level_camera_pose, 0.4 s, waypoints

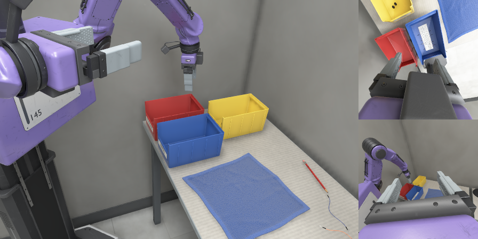R -103 157 422, 58 7 81, 82 0 -58, 94. L 60 491 958, 8 100 3, -18 5 -98, 85. Camera 801, 2 57 82, 100 -4 0
R474539356558507581582500442094 L515623490508600503482505402085

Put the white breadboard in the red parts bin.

L510637481518598507512505401079
